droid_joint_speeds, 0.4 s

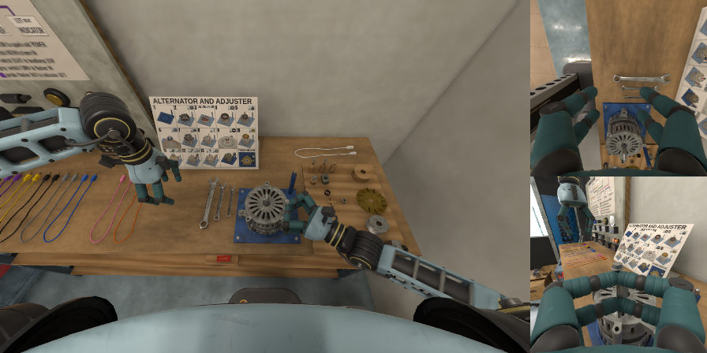R joints -13 60 -40 131 -151 -10 -88, 356 -48 192, 55 83 -5, 83 -56 0, 0, tips 19 -6 107, 19 5 107, -19 5 107, -19 -6 107. L joints 107 72 -107 128 -86 87 54, 379 259 237, 0 0 -100, 100 0 0, 55, tips 19 35 132, 19 -36 131, -19 -35 131, -19 35 131. Torso joints 813. Base. Head 0 54. Camera 125 1 651, 58 0 -81, 0 -100 0

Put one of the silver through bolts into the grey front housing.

[0.03, -0.02, -0.08, -0.08, 0.02, -0.09, -0.06, 1.00, 0.000, 0.000, 0.000, 0.000, 0.000, 0.000, 0.000, 0.000, 0.000, 0.000, 0.000, 0.000, 0.00, 0.00, 0.00, 0.00, 0.00, 0.00, 0.00, 0.51, 0.000, 0.000, 0.000, 0.000, 0.000, 0.000, 0.000, 0.000, 0.000, 0.000, 0.000, 0.000, 0.000, 0.000, 0.000, 0.000, 0.00, 0.00]
